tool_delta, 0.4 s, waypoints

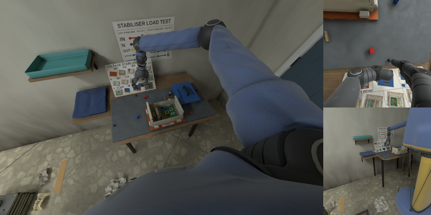R -175 666 735, -11 99 -6, -97 -12 -20, 17, tips 0 22 142, 15 47 178, -15 76 178. Base. Head -17 53. Camera 1583, 0 80 60, 100 0 0

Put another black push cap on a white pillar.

R474506567500498490501t500500496i500500500m500500500 B500500500 E500500
